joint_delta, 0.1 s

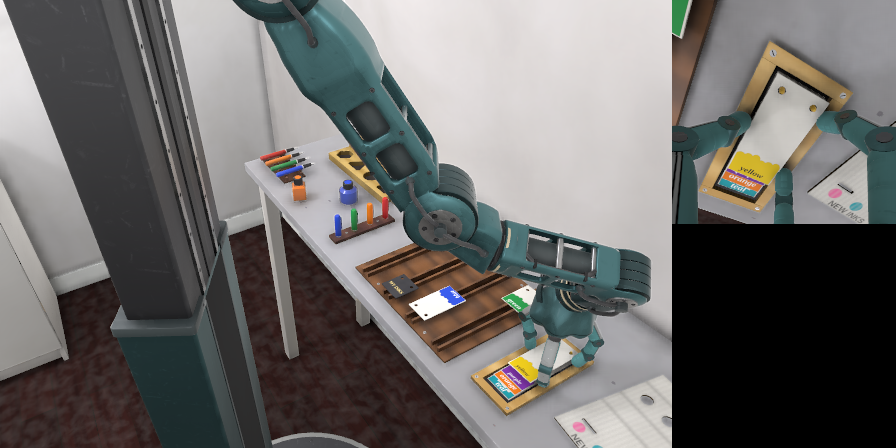R joints 7 25 50 31 -100 51, 459 9 20, 0 0 -100, 50 -87 0, 70, tips 0 -43 153, 37 22 153, -38 22 153. Torso joints 821. Base. Camera 151 -603 752, -5 81 -58, 100 2 -5

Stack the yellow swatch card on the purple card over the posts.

R500499502500500501501t500499500i501501500m499501500 B500500500
